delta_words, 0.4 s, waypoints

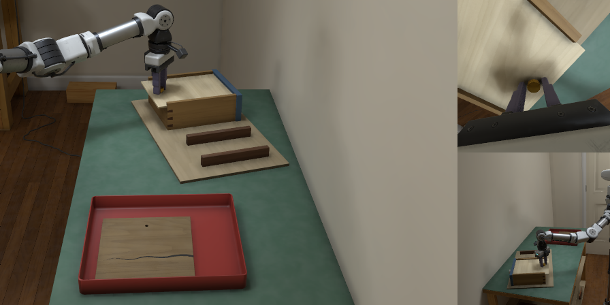R -184 762 1798, -1 100 0, -34 0 -94, 33. Base. Camera 865, 2 48 88, 100 -4 0

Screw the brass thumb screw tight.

R right 0 cw 2 close 32
